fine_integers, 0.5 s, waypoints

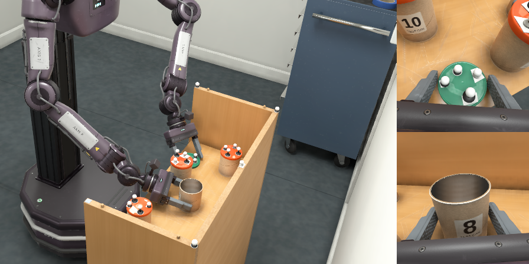R 610 -249 36, 94 25 -24, 26 -97 0, 78. L 518 -50 16, 61 -35 -71, -50 -87 0, 79. Camera 1012 -1322 1109, -28 76 -58, 91 41 9
61025,-24917,3601,-23326,-3006,-18268,7826,51811,-4966,1569,26478,-7060,10817,7908

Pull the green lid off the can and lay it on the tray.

58851,-25475,4125,-23327,-3005,-18271,9213,51031,-4565,3358,26539,-6981,10946,8845
